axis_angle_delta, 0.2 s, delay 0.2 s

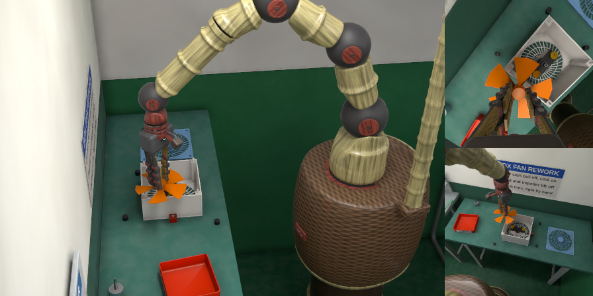R 565 -212 165, -1 0 -100, -88 -47 1, 26. Base. Camera 962 1227 1344, -31 -75 -59, -92 38 0

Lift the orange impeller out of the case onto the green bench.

position: 4.5 7.5 -2.7; rotation: 0.00 -0.01 -1.00 39.3; gripper: 1.8
base: 0.0 0.0 0.0
